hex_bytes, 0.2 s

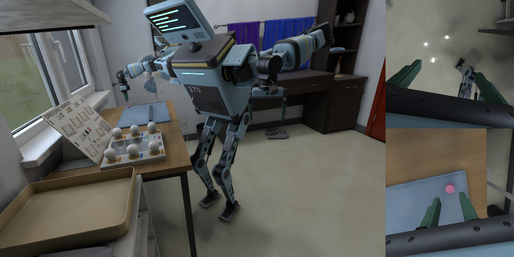R -609 387 1698, 0 100 2, -19 -2 98, 38. L 275 302 772, 1 100 0, -95 1 33, 110. Base. Camera 474, -3 39 92, 100 9 0

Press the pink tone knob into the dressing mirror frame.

8007FF83F800800800A81800800800800800800000800800800
